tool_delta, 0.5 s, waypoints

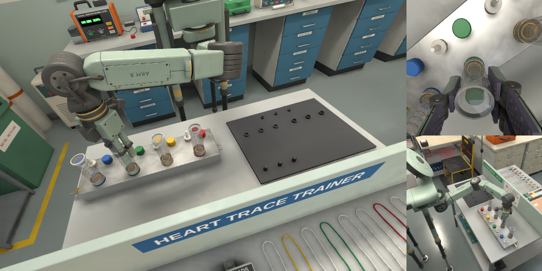R -278 386 331, 0 100 0, 93 0 -36, 35. Base. Camera 521, -8 71 70, 99 11 0

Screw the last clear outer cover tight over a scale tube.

R499500500500500523493 B500500500
